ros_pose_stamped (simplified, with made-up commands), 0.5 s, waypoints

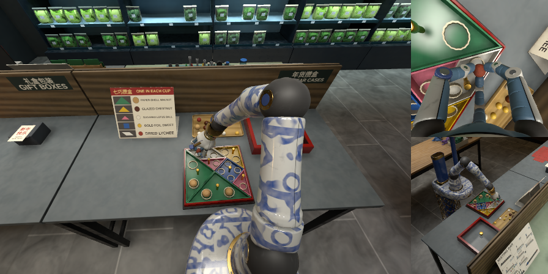R 529 154 57, 15 34 -93, 98 10 19, 19, tips 0 -18 146, 16 8 146, -15 9 146. Base. Camera 18 147 750, 65 -3 -76, -5 -100 0
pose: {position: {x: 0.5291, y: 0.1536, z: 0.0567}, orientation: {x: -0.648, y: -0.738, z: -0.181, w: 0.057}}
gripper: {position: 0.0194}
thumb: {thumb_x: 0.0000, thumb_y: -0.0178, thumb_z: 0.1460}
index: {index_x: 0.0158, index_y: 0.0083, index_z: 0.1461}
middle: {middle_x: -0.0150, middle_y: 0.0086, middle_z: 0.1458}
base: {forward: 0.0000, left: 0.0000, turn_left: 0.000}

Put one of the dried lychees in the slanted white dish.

pose: {position: {x: 0.5309, y: 0.1564, z: 0.0479}, orientation: {x: -0.648, y: -0.737, z: -0.180, w: 0.058}}
gripper: {position: 0.0045}
thumb: {thumb_x: 0.0000, thumb_y: -0.0099, thumb_z: 0.1426}
index: {index_x: 0.0038, index_y: 0.0033, index_z: 0.1401}
middle: {middle_x: -0.0050, middle_y: 0.0016, middle_z: 0.1408}
base: {forward: 0.0000, left: 0.0001, turn_left: 0.000}
